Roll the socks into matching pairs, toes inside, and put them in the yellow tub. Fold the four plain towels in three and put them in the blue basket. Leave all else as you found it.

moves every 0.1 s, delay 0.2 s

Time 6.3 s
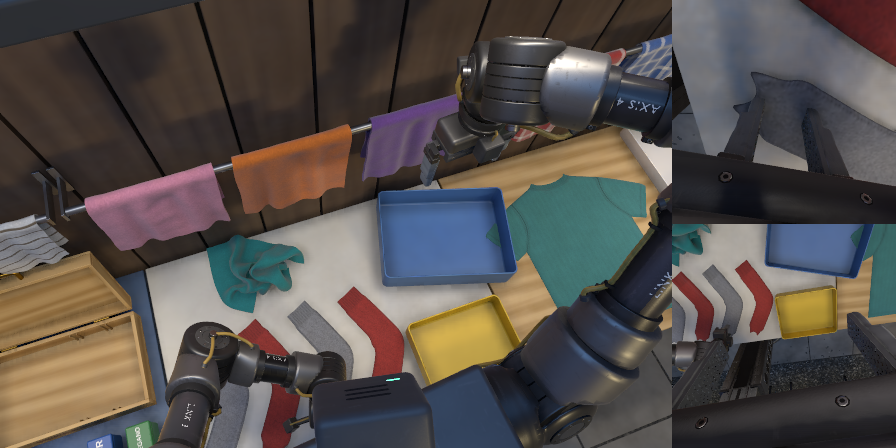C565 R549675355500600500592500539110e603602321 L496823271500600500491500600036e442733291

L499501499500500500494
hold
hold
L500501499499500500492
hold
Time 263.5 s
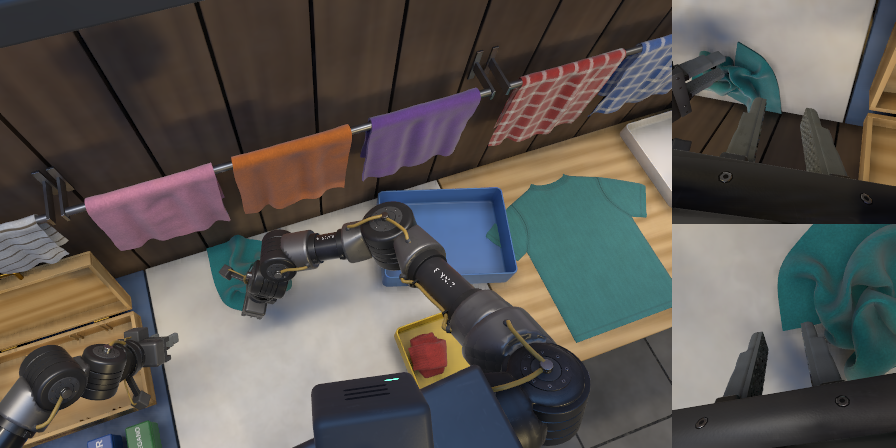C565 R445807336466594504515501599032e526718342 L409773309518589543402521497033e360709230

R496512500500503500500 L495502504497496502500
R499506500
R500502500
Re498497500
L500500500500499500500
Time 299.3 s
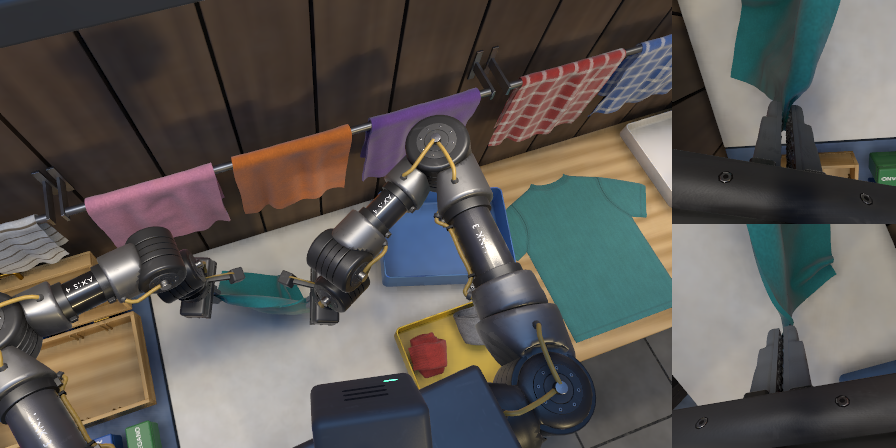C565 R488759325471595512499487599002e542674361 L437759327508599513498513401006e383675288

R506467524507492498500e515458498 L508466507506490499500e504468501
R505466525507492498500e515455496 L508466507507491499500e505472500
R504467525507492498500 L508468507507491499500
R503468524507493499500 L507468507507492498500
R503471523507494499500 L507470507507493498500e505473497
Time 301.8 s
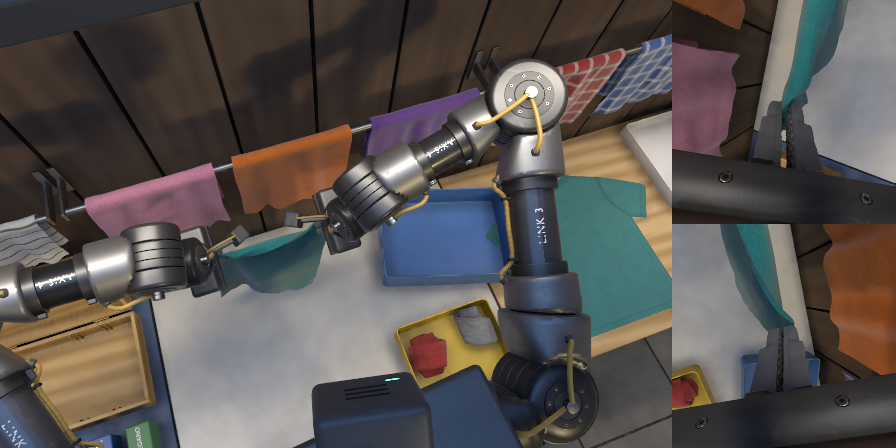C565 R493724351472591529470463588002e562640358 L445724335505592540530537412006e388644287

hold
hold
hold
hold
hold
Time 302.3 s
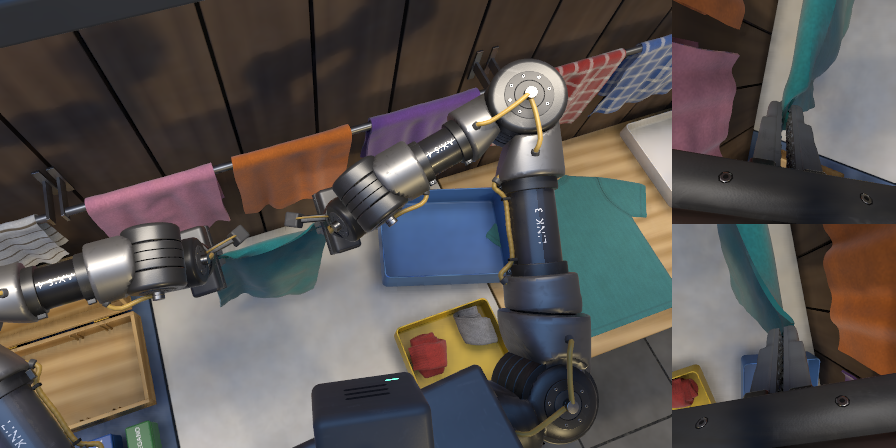C565 R493724351472591529470463588002e562640358 L445724335505592540530537412006e388644287

hold
hold
hold
hold
hold
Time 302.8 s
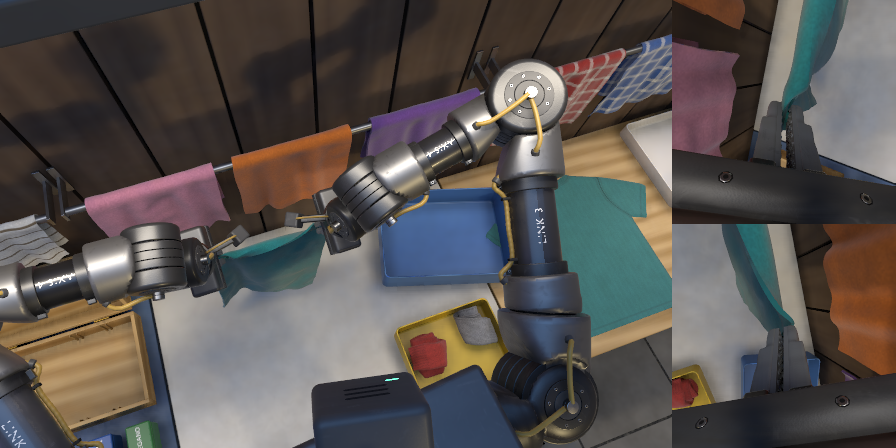C565 R493724351472591529470463588002e562640358 L445724335505591540530537412006e388644287

hold
hold
hold
hold
hold
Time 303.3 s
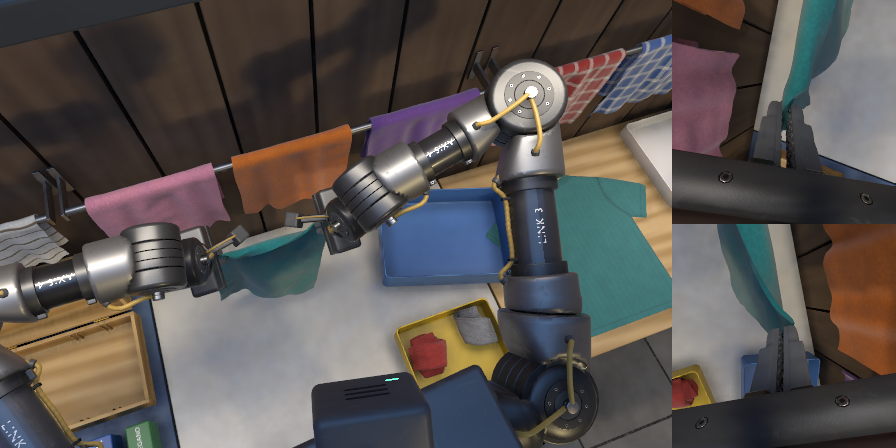C565 R493724351472591529470463588002e562640358 L445724335505591540530537412006e388644287

hold
hold
hold
hold
hold
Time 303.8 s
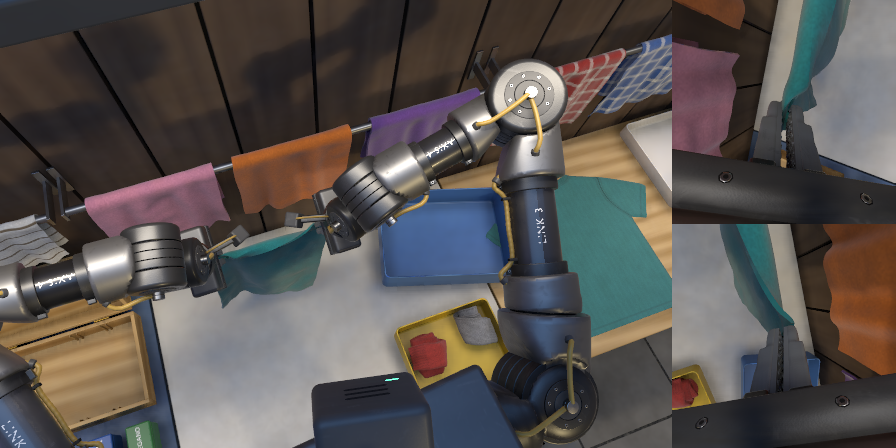C565 R493724351472591529470463588002e562640358 L445724335505592540530537412006e388644287

hold
hold
hold
hold
hold
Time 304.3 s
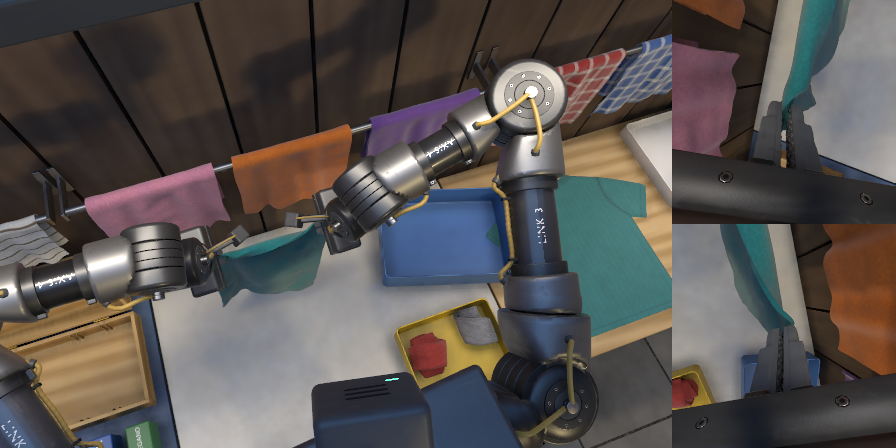C565 R493724351472591529470463588002e562640358 L445724335505592540530537412006e388644287

hold
hold
hold
R498502503501500500500 L498502503502500501500
R497504508503500501500 L496506507503500502500
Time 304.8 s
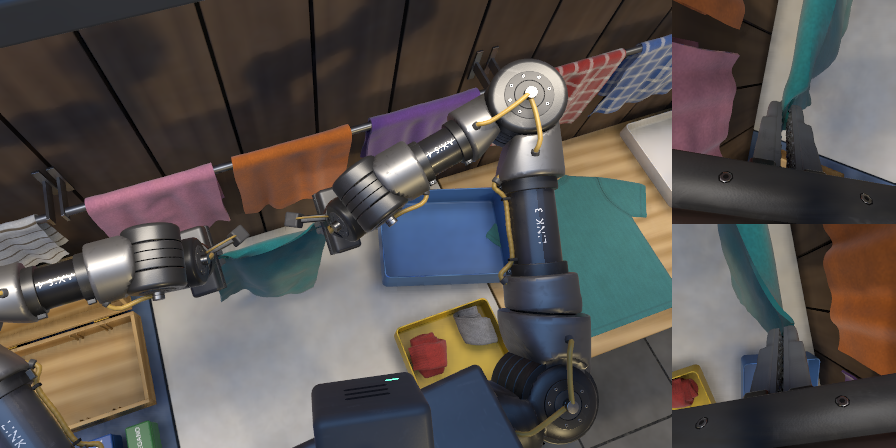C565 R493724351472591529470463588002e562640358 L445724335505591540530537412006e388644287

R495507513505501501500 L494510512504499502500
R494509517507501501500 L493512516506499503500
R493511518508500501500 L492514518507499503500
R493511519508500501500 L491515519507499504500
R493512518507501501500 L491517517507499504500
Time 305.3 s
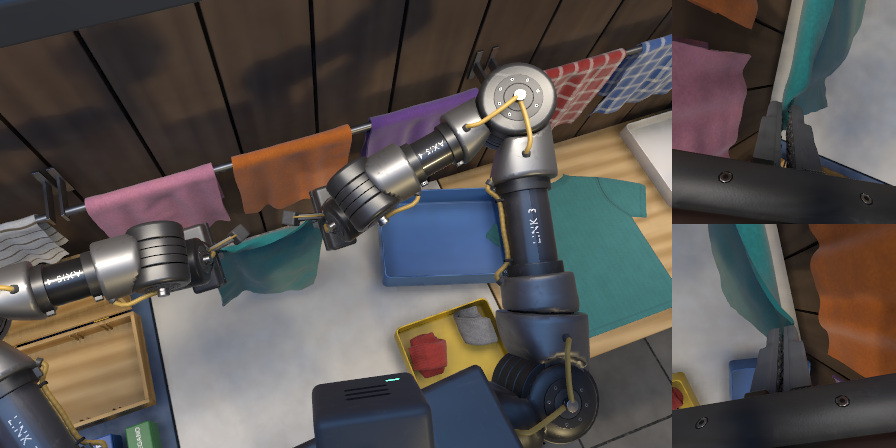C565 R490728358471588537471455585002e559643359 L442729342501588547529545416006e388648289

R494512517507501501500e491510502 L493516516506499503500
R496512512506500501500e494509502 L495516512505500502500
R497512508504500501500e495510502 L496515508504500502500
R499512502 L498514502
R501512498 L501512498
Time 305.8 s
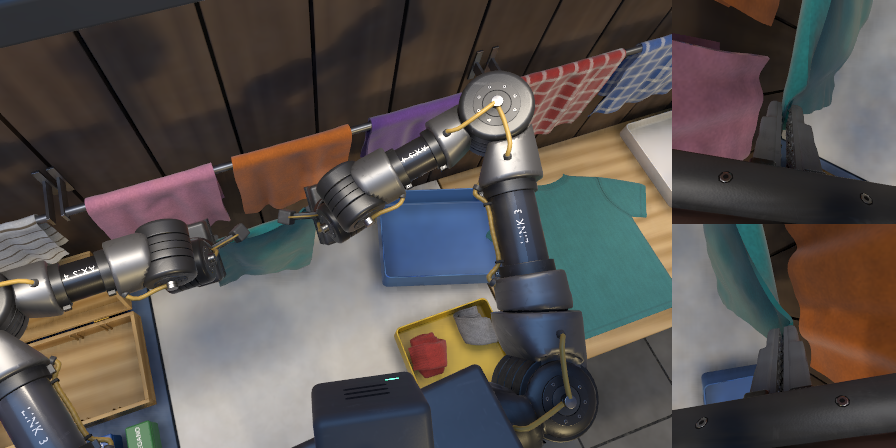C565 R487734365470584546472447580002e556649360 L439737349496584555527553420006e388657291

R503511494 L503511494
R504510491 L504511491
R505511489 L504512489
R505512488 L505512488
R505513487 L505512487e503506503
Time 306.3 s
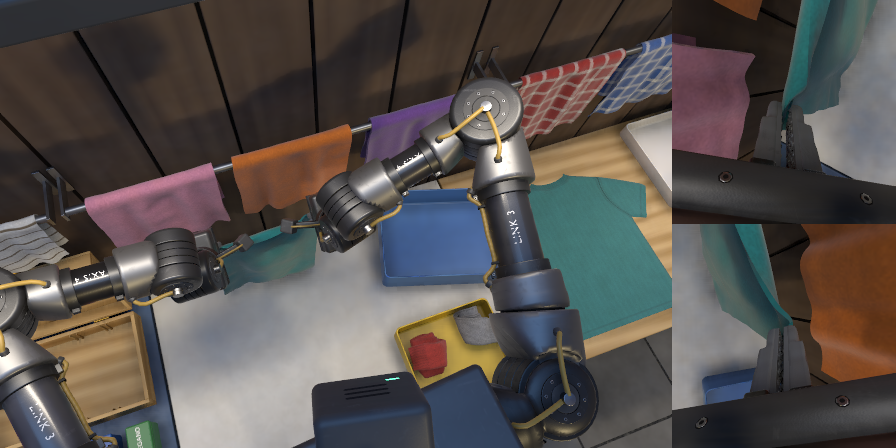C565 R489740362469583546473446580002e554653361 L440743346496583555527554420006e389661293

R506514486 L506513486e505504504
R506515486e486502498 L506515486
R506516485e484497497 L507516485499500500500
R507518483499500500500e484500497 L507518484
R508520481498500499500e484511498 L507519483498500499500
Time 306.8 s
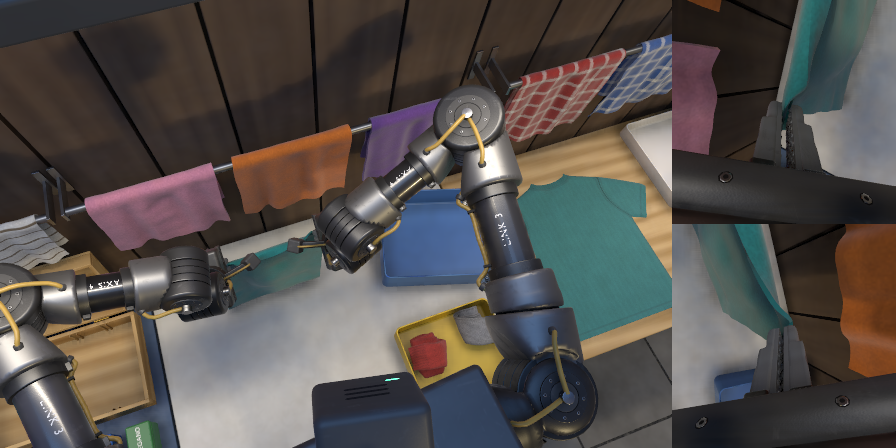C565 R491746356469583546473446580002e550656361 L443749340496583555527554420006e391664294

R509521480498500499500e486514499 L508521481498500499500
R509522479497500499500 L508522480498500499500
R509523478497500499500 L509523479497500499500
R509523477497500498500 L509523479496500499500
R510524477497500498500 L509522479496500499500
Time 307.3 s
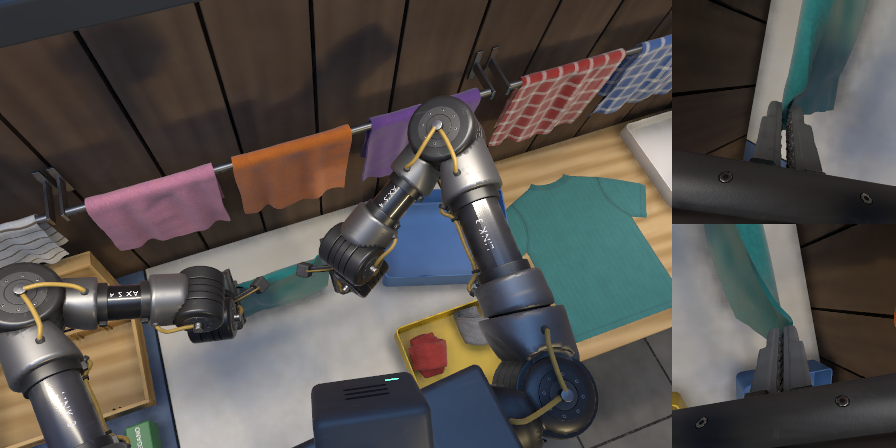C565 R496758345470586542472450582002e541663360 L447761330497586552528550418006e394673297

R510524477496501499500 L509523479497500499500
R510523477496500499500 L509523478496500499500
R510523478496500499500 L510523479496500498500
R510523478496500498500 L510523478496500498500
R510524476495500498500 L509524478495500497500
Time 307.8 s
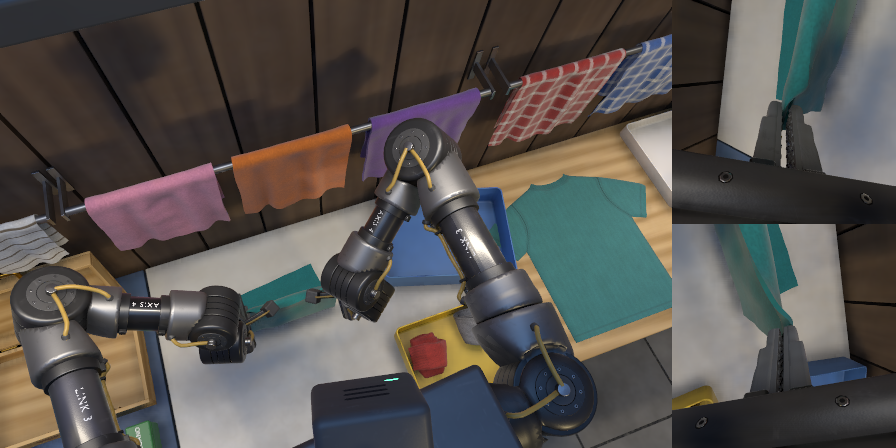C565 R500769334472589537471456585002e534674358 L452772319499589546529544415006e398683299

R510525475494499499500 L509525476494500497500
R511527474493499500500 L510526475494501496500
R511527474492499500500 L512526475494501495500e494526489
R511526475491499500500e531537502 L511525476494501495500
R510524476492499500500e533537501 L510524477494501495500
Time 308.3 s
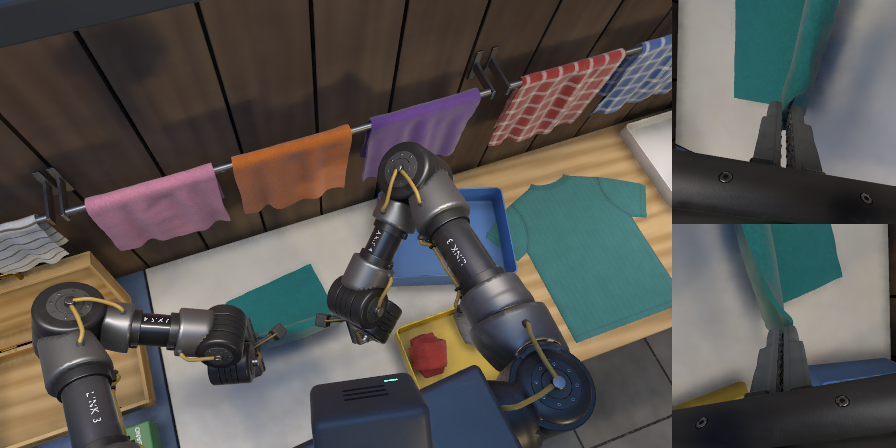C565 R506783321473593527470465589002e536689357 L457785307505593538531535411006e397696296

R510521478493499500500e533533500 L508521479494501495500
R507517482494499501500e528524498 L507516484495501496500
R506513486495500501500e523518499 L505512487497500497500
R504507493497500500500e514510499 L503507493498500498500
Re506504500
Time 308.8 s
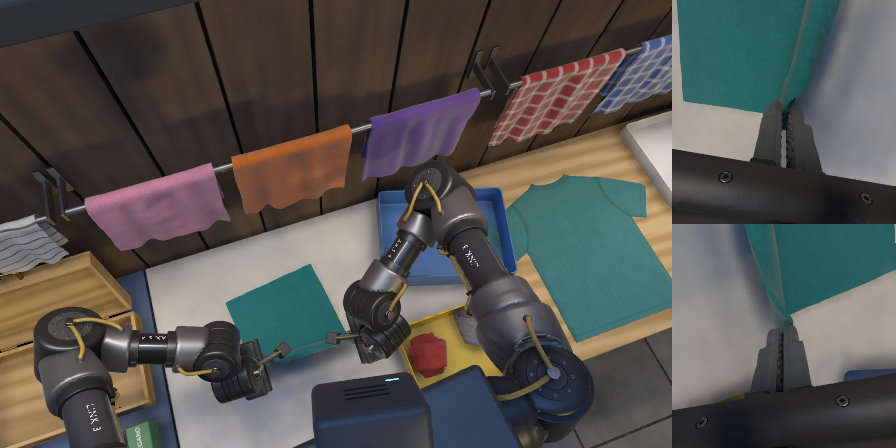C565 R509792312473595517469475592002e548702357 L461794298511595530531525408006e394705290

R500500500
hold
hold
hold
hold
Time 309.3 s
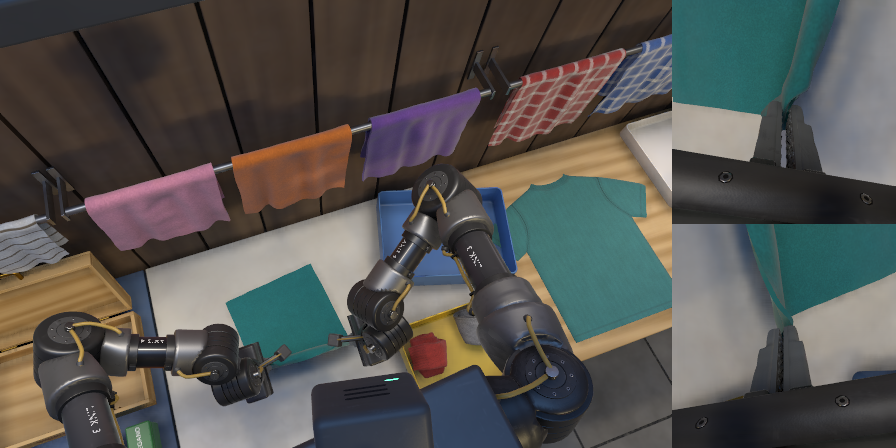C565 R510793311473595515469476592002e551705357 L461796297512595529532524408006e393707289

hold
hold
R498503503498498499500 L500504500498498500500
R496507507497496497500 L499508500495496499500
R494511511494494496500 L499513500493493498500
R492513514493493495500 L497516501491492498500
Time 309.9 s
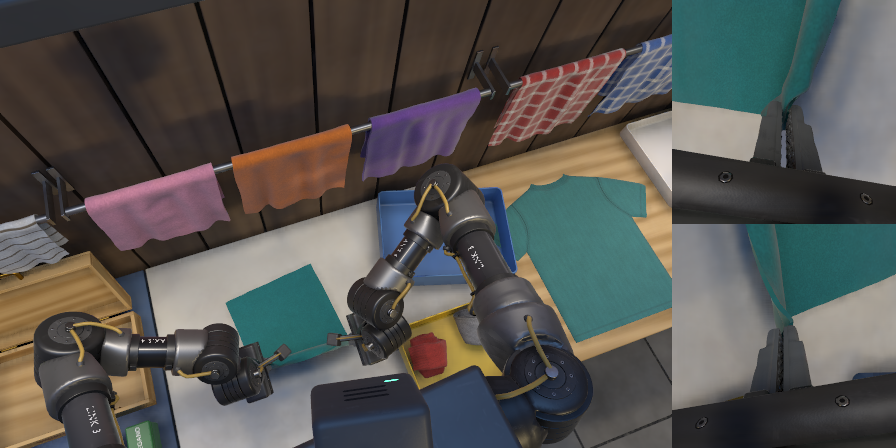C565 R509794312474596514467478592002e552705357 L461797297512595528533522408006e393707289

R490513516491493495500 L497517501490493498500
R489513516491494495500 L496516502490494498500
R490513516491497495500 L496515504490496498500
R490512516491499494500 L495513506490499497500
R490512517491500493500 L494512508489500496500
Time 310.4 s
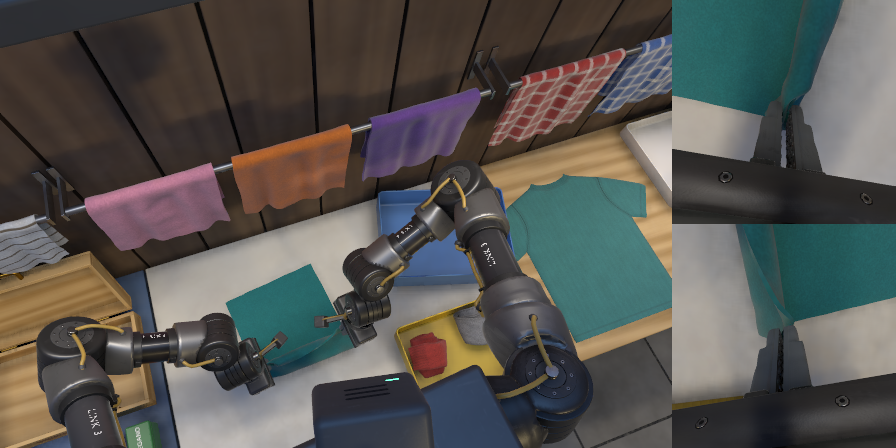C565 R505801320482598497456495590002e559704358 L459805298513598512544505411006e393710287

R489512518490500493500e484497499 L493511509489500496500
R490512517491500494500e483499498 L493511510489500497500
R491513516492500494500 L494510510490500497500
R493514514492500495500 L495511508491500496500
R494515512492500496500 L496511507492500496500
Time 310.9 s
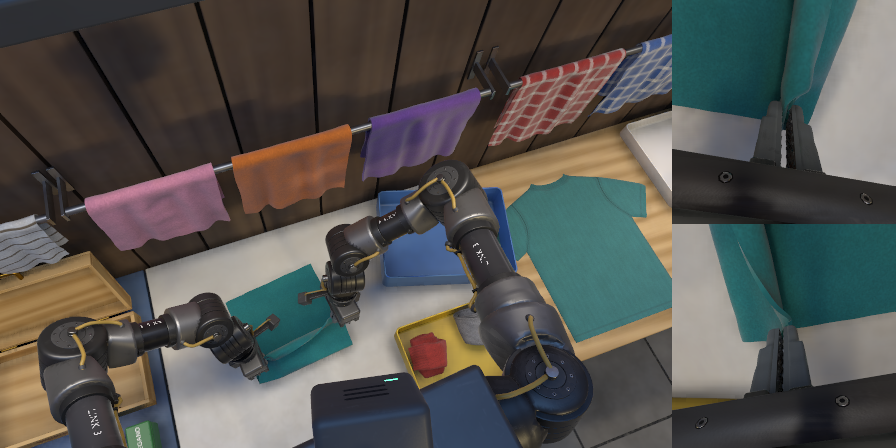C565 R500807328492598482456513589002e554704358 L456811302518598495544488411006e394710287

R495516510492500496500 L496512506492500496500
R495517510493500496500 L497511506492500497500
R496516509493500497500 L497511505493500497500
R497515508494500497500 L497510505494500497500
R497513507496500497500 L498508504495500497500
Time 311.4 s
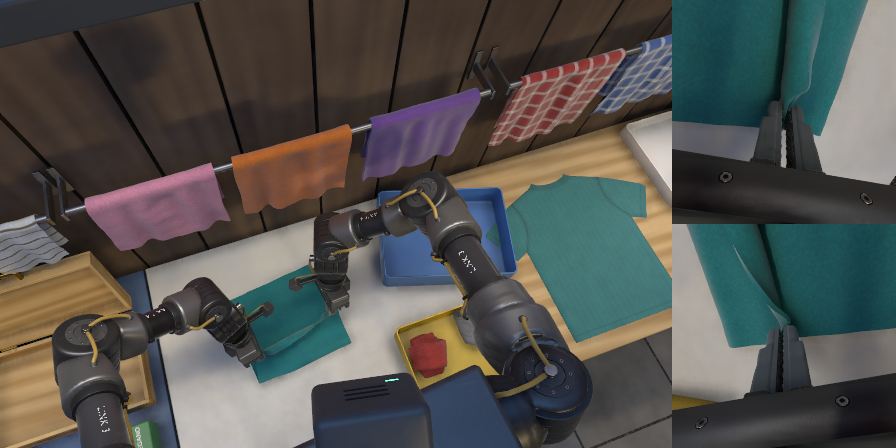C565 R497815333499595469457528586002e545708354 L454816306524595482543472414006e398713289

R497510504497500498500 L499505503496500498500
hold
R500502501 L500501500
hold
hold
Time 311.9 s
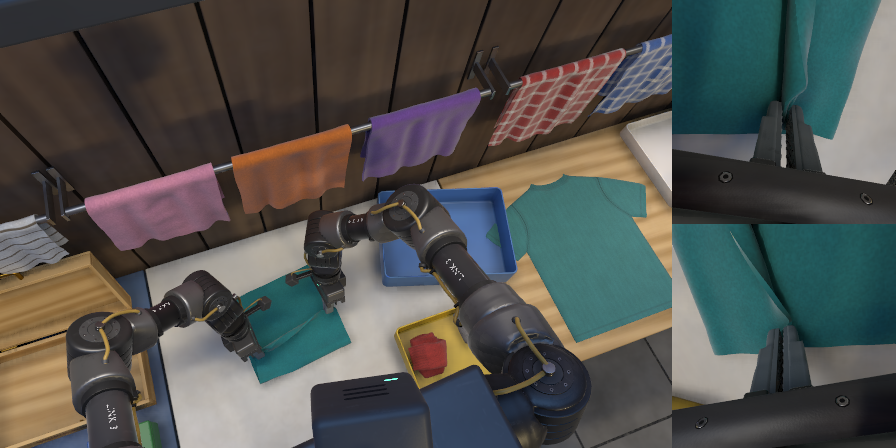C565 R496820336502593463458535584002e538712350 L454819308528593475542465416006e402715291

L500500500
L499500499
R498499500 L499500497
R497499500 L498500496
R496500500 L498500495
R497500500
